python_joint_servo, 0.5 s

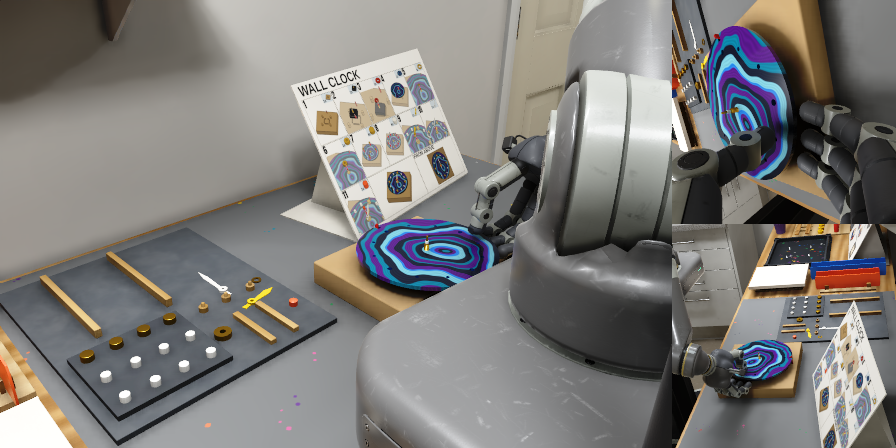R joints 56 58 -4 83 9 91 1, 443 -356 78, 20 66 -73, -21 -70 -69, 26, tips 0 -21 174, 30 24 178, 0 28 178, -30 26 178. Torso joints 797. Base. Camera -107 379 529, 71 -55 -44, -62 -79 -1
arm.servo_j([0.974, 1.009, -0.073, 1.440, 0.150, 1.581, 0.010])
arm.gripper.move(0.026)
arm.move_thumb(0.000, -0.021, 0.174)
arm.move_index(0.030, 0.024, 0.178)
arm.move_middle(0.000, 0.028, 0.178)
arm.move_ring(-0.030, 0.026, 0.178)
torso.move(0.797)
base.move(0.000, 0.000, 0.000)

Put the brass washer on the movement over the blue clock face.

arm.servo_j([0.771, 0.774, -0.206, 1.666, 0.203, 1.224, 0.233])
arm.gripper.move(0.024)
arm.move_thumb(0.000, -0.025, 0.175)
arm.move_index(0.030, 0.023, 0.178)
arm.move_middle(0.000, 0.023, 0.178)
arm.move_ring(-0.030, 0.022, 0.178)
